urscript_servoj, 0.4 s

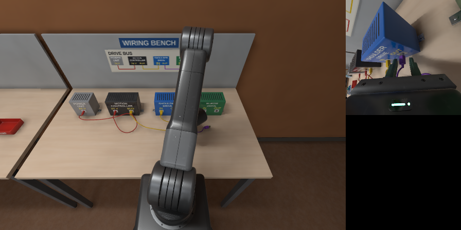R joints 12 64 113 -49 -51 57, 571 -18 55, 65 47 -60, -6 -76 -65, 32. Torso joints 537. Base. Head 0 48. Camera -89 -1 777, 67 0 -74, 0 -100 0
servoj([0.2103, 1.1198, 1.9743, -0.8580, -0.8980, 0.9942])
rq_move(181)
set_torso([0.537])
set_base([0.000, 0.000, 0.0000])
set_head([-0.0005, 0.8371])

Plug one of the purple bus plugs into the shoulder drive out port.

servoj([0.0541, 1.0568, 1.9927, -0.5018, -0.7275, 0.6482])
set_base([0.000, 0.000, -0.0001])
